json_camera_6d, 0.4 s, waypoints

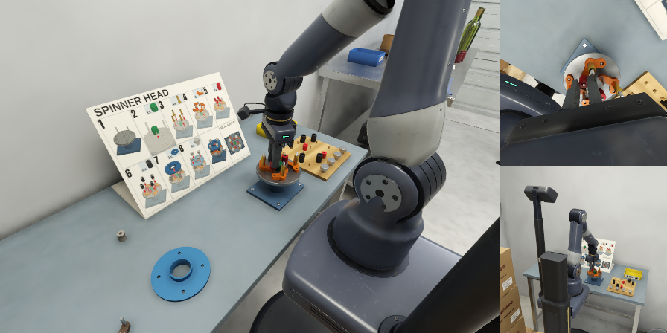R 64 -16 682, -3 80 59, -26 -58 77, 17. Base. Camera 1314, 3 -80 -60
{"arm": {"position": [0.064, -0.016, 0.682], "rotation": [-0.965, 0.130, -0.228, -0.261, -0.580, 0.772], "gripper": 0.017}, "base": [0.000, 0.000, 0.000]}

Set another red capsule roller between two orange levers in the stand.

{"arm": {"position": [0.064, -0.015, 0.684], "rotation": [-0.965, 0.130, -0.228, -0.261, -0.581, 0.771], "gripper": 0.000}, "base": [0.000, -0.001, 0.000]}
